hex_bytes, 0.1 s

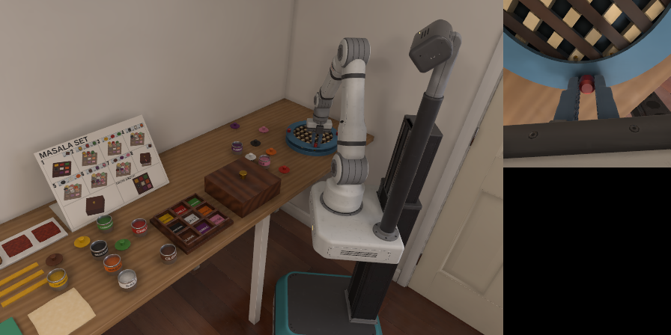R 347 933 1526, 0 100 1, 100 0 -4, 17. Base. Camera 1859, 3 58 81, 100 -5 0

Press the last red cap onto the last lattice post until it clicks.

800800800800800800FFF800800800
